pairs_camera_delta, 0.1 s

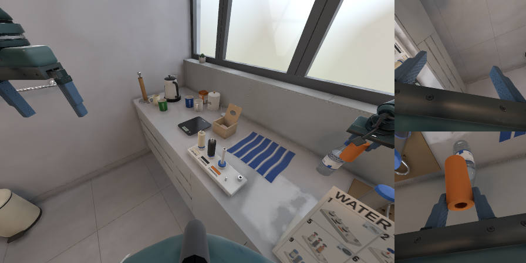R 618 48 500, 41 50 76, -59 -49 64, 41. L -321 -47 294, 0 79 62, -100 1 -1, 110. Base. Camera 606, 0 -79 -62

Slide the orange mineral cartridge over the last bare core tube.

R: position x=-57 y=-11 z=+11 rotation rx=+0.1 ry=-6.7 rz=-4.5 grip=-11 | L: position x=+0 y=+0 z=+0 | base forward=+0 left=+0 turn_left=+0.0
